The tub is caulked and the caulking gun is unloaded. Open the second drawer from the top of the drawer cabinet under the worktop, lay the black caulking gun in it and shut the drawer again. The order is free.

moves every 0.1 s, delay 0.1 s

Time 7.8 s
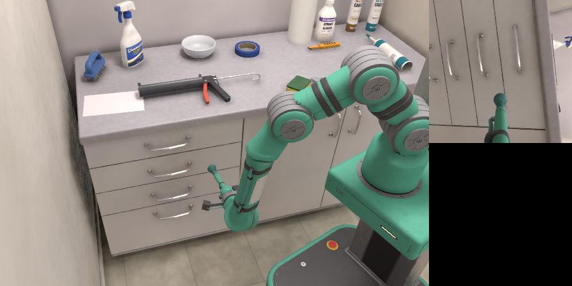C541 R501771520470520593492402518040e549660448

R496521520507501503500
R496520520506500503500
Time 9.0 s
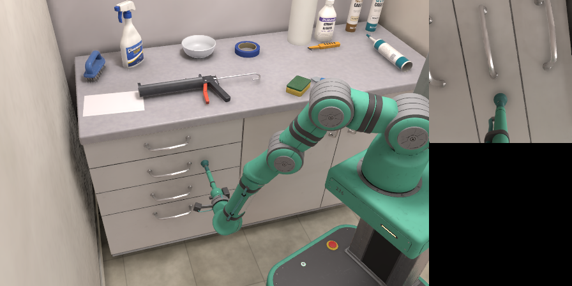C541 R494787548472500596499400500000e555700465

R497499511
R498499507
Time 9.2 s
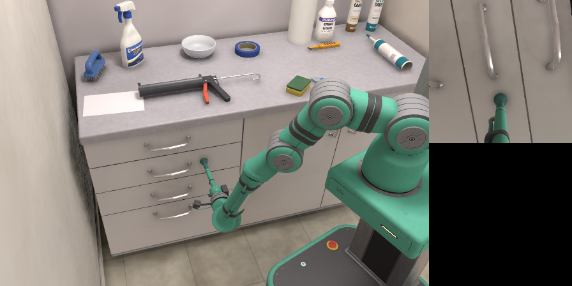C541 R494787550472500596500400500000e555700467

R500499502
R500499502
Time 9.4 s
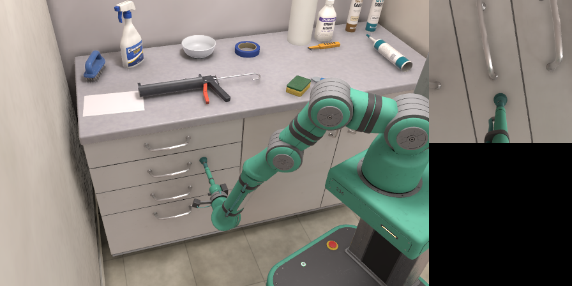C541 R494787550472500596500400500000e555700467

hold
hold
R501499496
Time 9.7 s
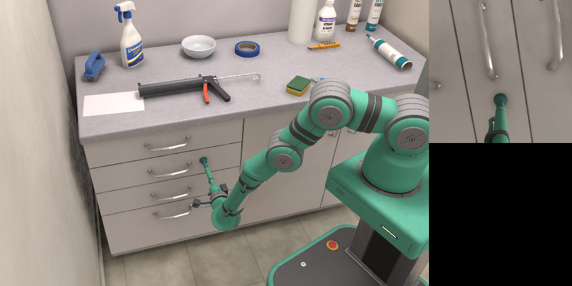C541 R494787550472500596500400500000e555700467

R503499490
R506499482
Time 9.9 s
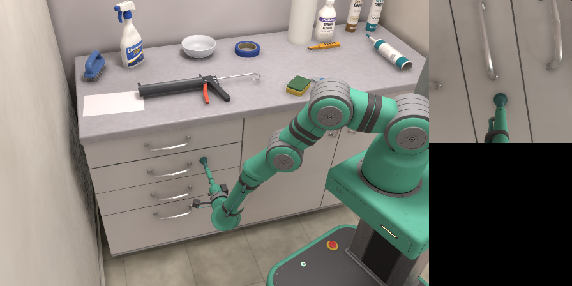C541 R494787550472500596500400500000e555700467

R508499474
R511499463
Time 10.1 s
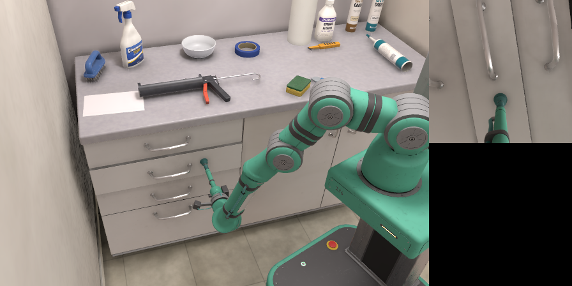C541 R495787545472500596500400500000e555699464

R513499456500500500500
R514499453
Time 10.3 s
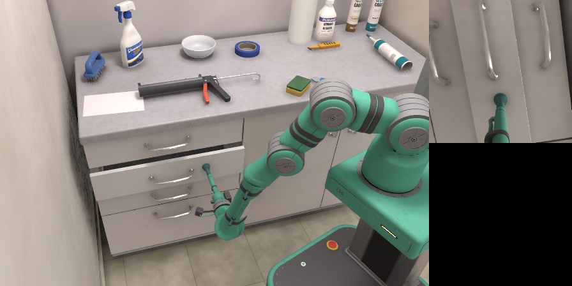C541 R499787533472500596500400500000e555698458

R514499452
R514499452
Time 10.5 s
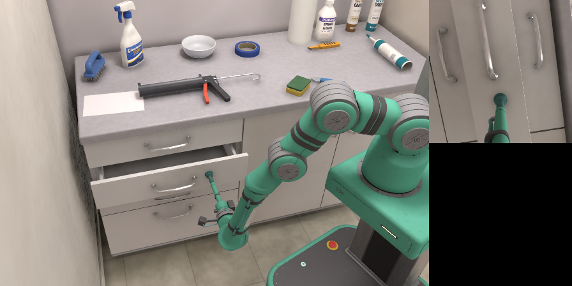C541 R502787522472500596500400500000e555696451

R514499452
R514499452
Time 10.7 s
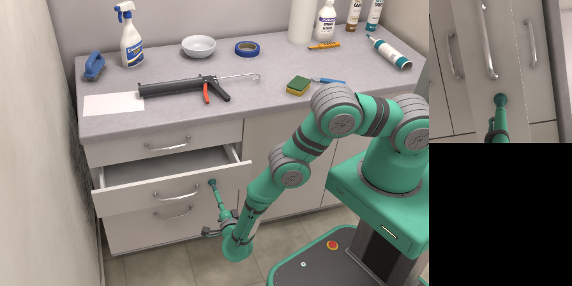C541 R505787512472500596500400500000e555695444

R514499452
R514499453
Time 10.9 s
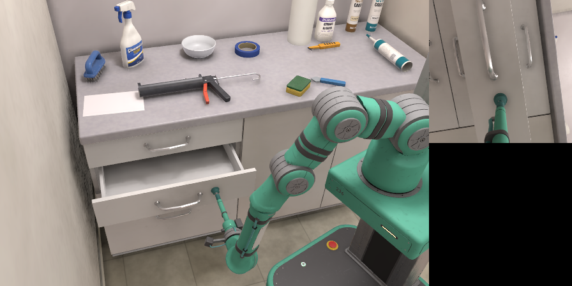C541 R507787504472500596500400500000e556695436

R513499453
R512499458
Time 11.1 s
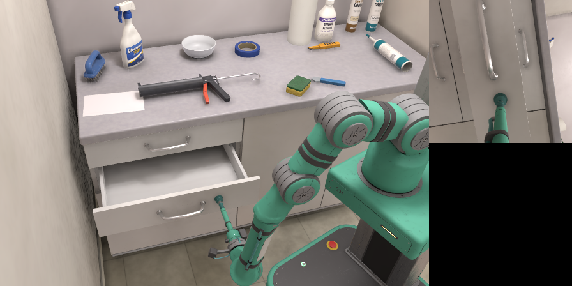C541 R511787491472500596500400500000e558695428

R510499464
R508499474
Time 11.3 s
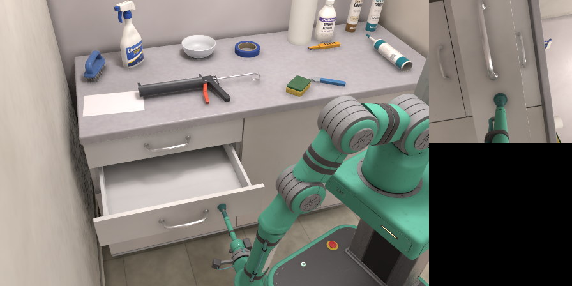C541 R513787485472500596500400500000e560695422

R505499483500500500530
R502499492
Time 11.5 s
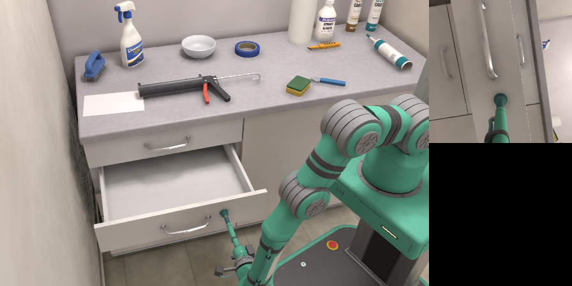C541 R514787481472500596500400500000e561695419

R501499497
hold
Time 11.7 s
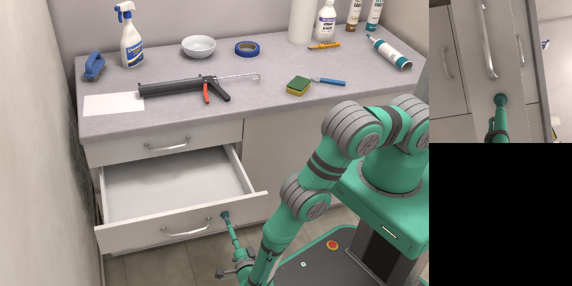C541 R514787480472500596500400500040e561695419

hold
hold
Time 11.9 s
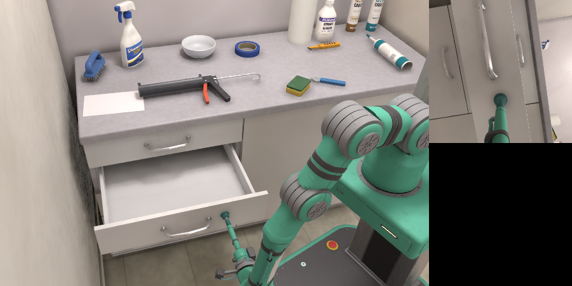C541 R514787480472500596500400500040e561695419

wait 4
R500499501
hold
hold
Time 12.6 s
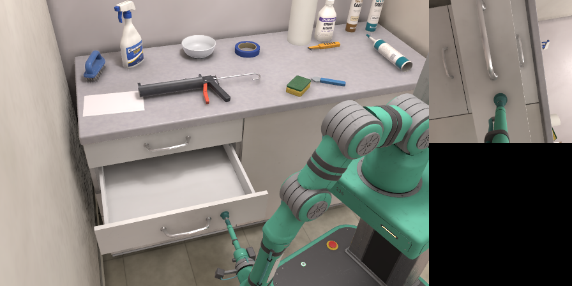C541 R514787480472500596500400500040e561695419

hold
R503494493
R505488486
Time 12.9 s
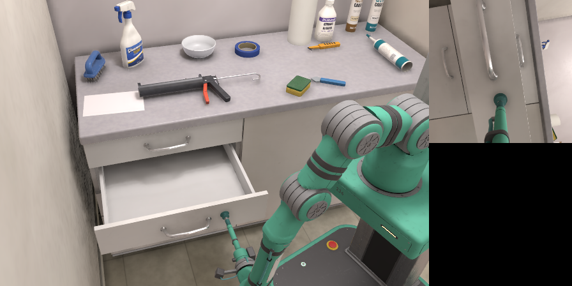C541 R515786479472500596500400500040e561694418

R503482487497500500500
R502477492495500499500
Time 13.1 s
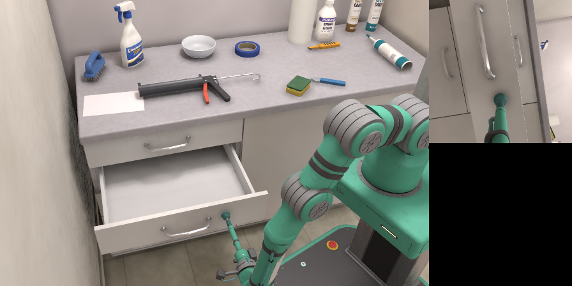C541 R516784477472501596499400500040e562689416

R502475495494500499500
R502475496494501498500
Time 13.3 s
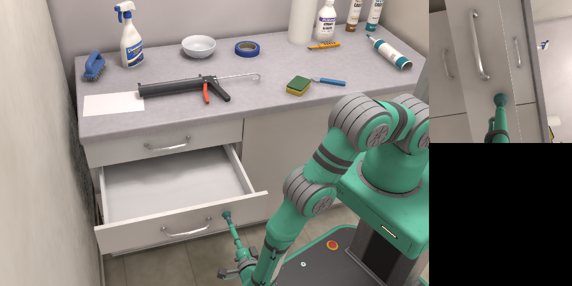C541 R516778475471507595498400506040e562680415

R500474500494501498500
R499473504493501498500
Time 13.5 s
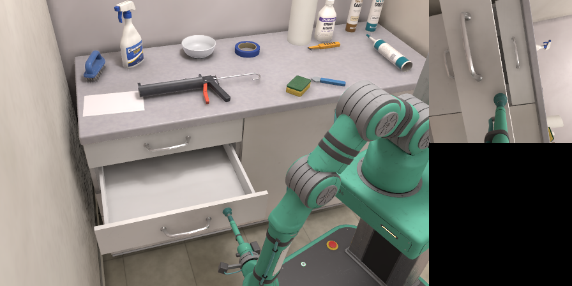C541 R516774474471510595497401510040e562671415

R500474506493501498500
R499473508493501498500
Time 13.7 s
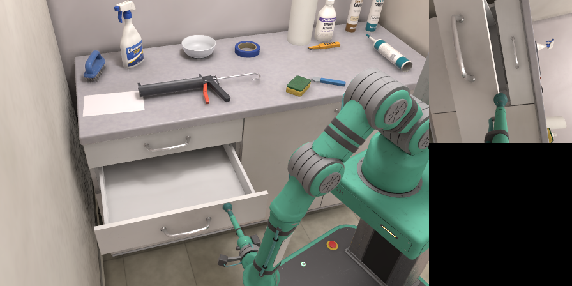C541 R516767476472518594495402517040e563661417

R498471514492501498500
R497468519491500497500
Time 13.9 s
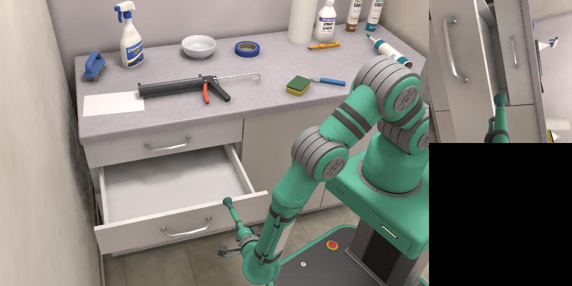C541 R515762477472522593494402521040e564651420

R497467524490500497500
R496465530490501497500
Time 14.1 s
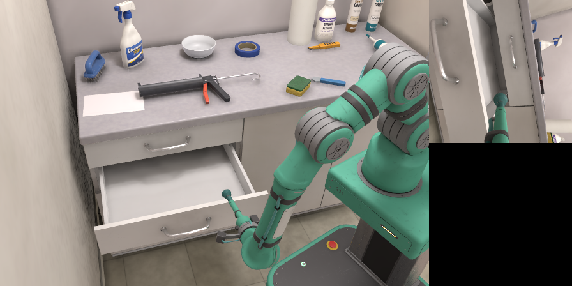C541 R515756481472529592491404527040e566641425

R496464536489501497500
R495464539488501497500
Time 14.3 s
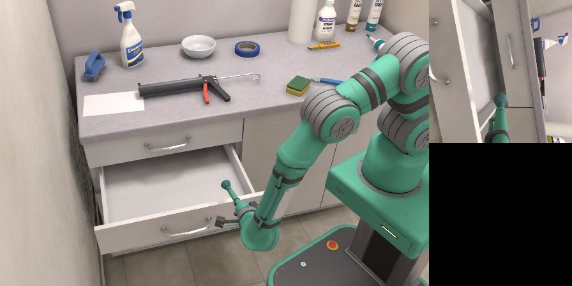C541 R513748489474538589489407536040e569630432

R495464541488500496500
R494463543487500496500
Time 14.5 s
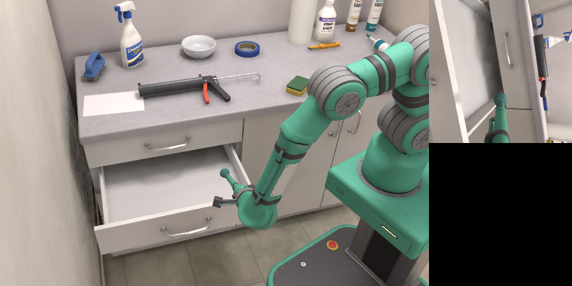C541 R512741497475546585487411544040e573620440

R494462544487501496500
R494464542487501496500
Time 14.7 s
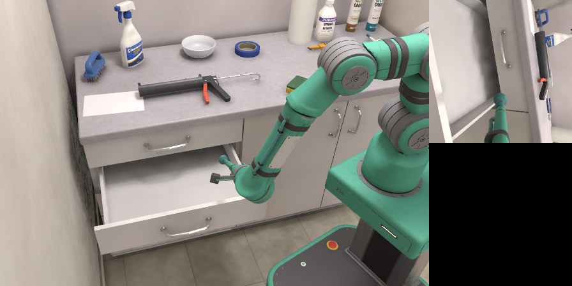C541 R511735504476553581485415551040e580609448

R494466540487500496500
R493465540488500497500
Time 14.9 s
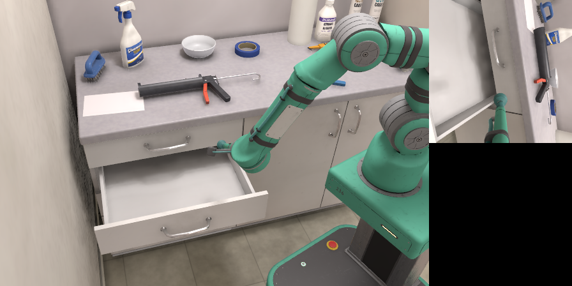C541 R510726515478564574482423561040e585601453

R493466540488501497500
R494470538488501496500
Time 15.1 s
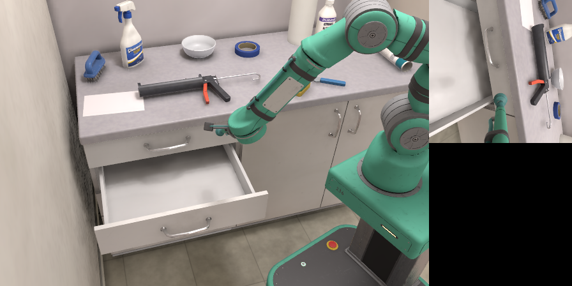C541 R508719524479571567480429568040e588594458

R495474535489500496500
R495477532491500497500
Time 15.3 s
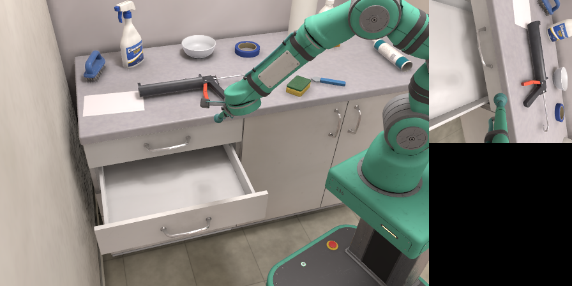C541 R507713532482577561478436574040e588589462

R496480531491500497500
R496482531491500497500
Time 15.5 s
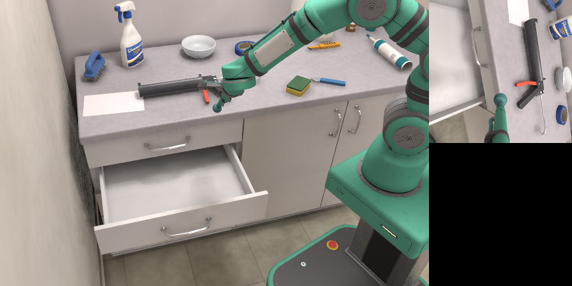C541 R506709539483582555477442578040e587586466

R495484532491500497500
R495486532491500497500
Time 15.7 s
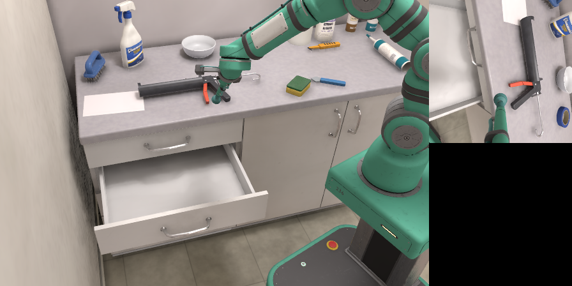C541 R505705546485586550476448582040e586584471

R495488533491500497500
R495489535491500497500
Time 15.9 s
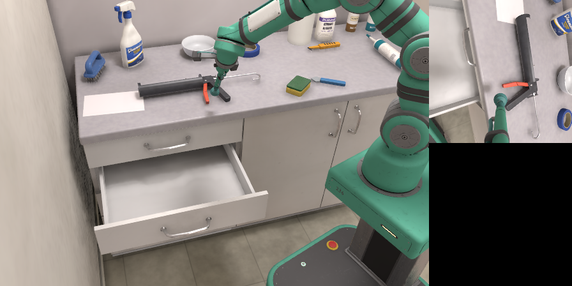C541 R504703553487589543475455586040e583584476

R495490539490500497500
R495492541489500497500
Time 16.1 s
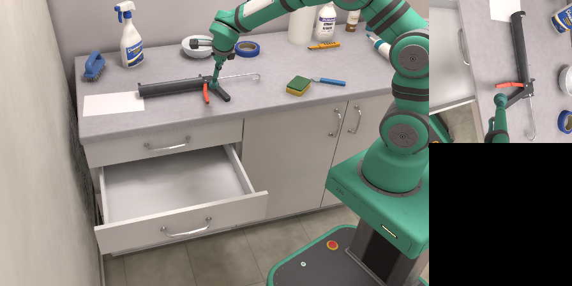C541 R502700562490593536474462589040e580587483

R495495540490499497500
R495497538491499498500
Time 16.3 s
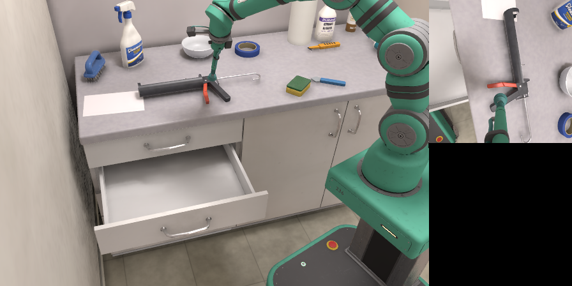C541 R501700568491595530474469591040e576591491

R495498536492500498500
R495499533492500498500
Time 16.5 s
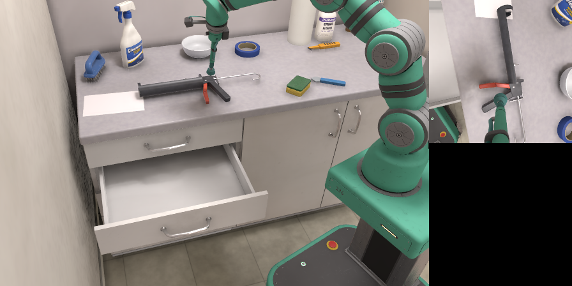C541 R500699577493597523473476593040e572598499

R496500530493500498500
R497500523495500499500
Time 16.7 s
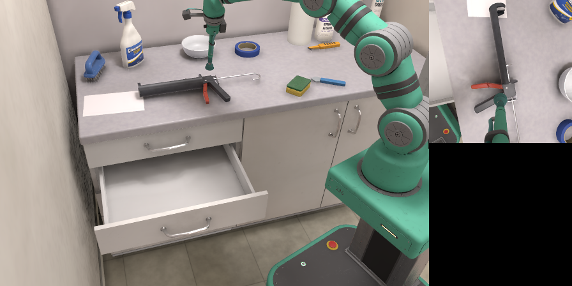C541 R499699585495599515472484595040e569605506

R499499515497500499500
R499498507
